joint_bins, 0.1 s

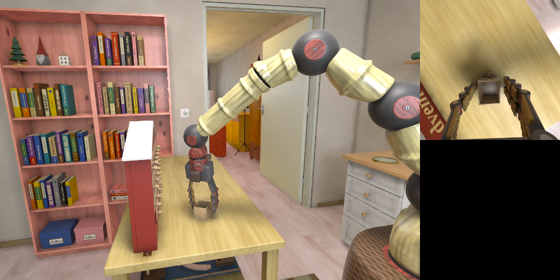R joints 35 28 16 86 -13 51 -86, 528 -404 44, -10 -15 -98, -87 50 1, 70. Torso joints 60. Base. Camera 650 369 448, -19 -96 -19, -98 20 -2

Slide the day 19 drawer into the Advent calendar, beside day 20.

137 130 127 126 151 132 105 135 128 128 128 128
